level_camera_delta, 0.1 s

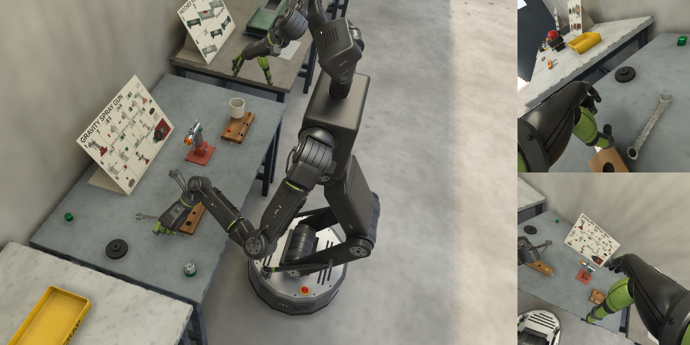R 23 744 1008, 0 100 0, -95 0 31, 96, tips 15 -12 123, 21 106 124, 4 106 125, -13 107 122, -28 104 102. L -270 1218 735, -29 96 5, 57 13 81, 32, tips 15 -15 108, 16 -79 109, 7 -44 74, -10 -40 66, -21 -39 59. Base. Camera 2042, 4 77 64, 100 -6 0

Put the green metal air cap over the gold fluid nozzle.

R500500500500500500500 L511495483498511497505t500504505i500495507m500500500r500500500l500500500
